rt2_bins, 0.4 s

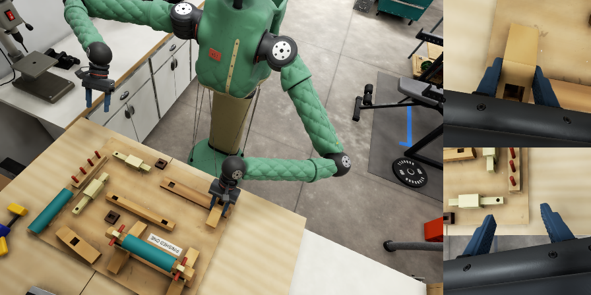R 625 -354 236, 56 10 -82, 17 -99 0, 66. L 746 260 77, 47 0 -88, -1 -100 0, 42. Base. Camera 1084 326 1018, -54 -15 -83, -40 91 10

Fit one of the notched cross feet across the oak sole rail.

0 128 128 128 128 128 128 103 128 128 119 129 126 128 182 128 128 128
